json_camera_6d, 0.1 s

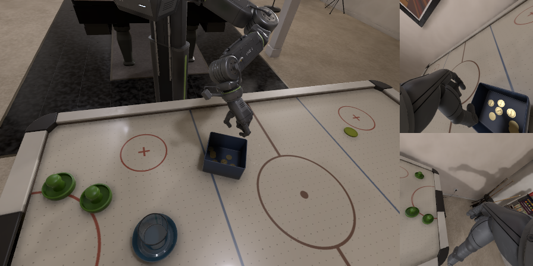R -421 -364 402, -9 65 75, -50 63 -60, 81, tips 13 -10 103, 18 89 104, 3 90 105, -11 90 102, -24 88 86. L 117 -5 649, -8 65 75, -71 -57 42, 21, tips 13 -16 91, 14 -62 92, 5 -37 62, -8 -34 55, -18 -33 50. Camera 666, 9 -65 -75
{"right": {"position": [-0.421, -0.364, 0.402], "rotation": [0.864, 0.426, -0.269, -0.497, 0.628, -0.598], "gripper": 0.081, "thumb": [0.013, -0.010, 0.103], "index": [0.018, 0.089, 0.104], "middle": [0.003, 0.090, 0.105], "ring": [-0.011, 0.090, 0.102], "little": [-0.024, 0.088, 0.086]}, "left": {"position": [0.117, -0.005, 0.649], "rotation": [-0.699, 0.501, -0.509, -0.710, -0.567, 0.417], "gripper": 0.021, "thumb": [0.013, -0.016, 0.091], "index": [0.014, -0.062, 0.092], "middle": [0.005, -0.037, 0.062], "ring": [-0.008, -0.034, 0.055], "little": [-0.018, -0.033, 0.050]}}

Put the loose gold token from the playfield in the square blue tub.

{"done": true}
